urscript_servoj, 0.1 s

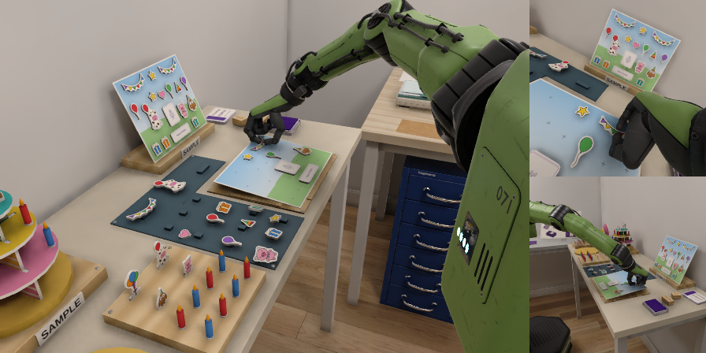R joints -51 95 48 40 115, 366 -701 20, 8 18 -98, 95 -30 2, 1, tips 18 34 107, 19 56 108, 7 44 67, -10 41 59. Torso joints 609. Base. Camera 285 302 522, 6 -86 -51, -100 -7 -1
servoj([-0.8852, 1.6573, 0.8411, 0.6901, 2.0115])
rq_move(252)
set_thumb([0.018, 0.034, 0.107])
set_index([0.019, 0.056, 0.108])
set_middle([0.007, 0.044, 0.067])
set_ring([-0.010, 0.041, 0.059])
set_torso([0.609])
set_base([0.000, 0.000, 0.0000])

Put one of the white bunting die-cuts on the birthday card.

servoj([-0.8893, 1.6693, 0.8176, 0.7286, 2.0469])
rq_move(255)
set_thumb([0.018, 0.036, 0.105])
set_index([0.019, 0.053, 0.106])
set_middle([0.006, 0.044, 0.067])
set_ring([-0.010, 0.041, 0.060])
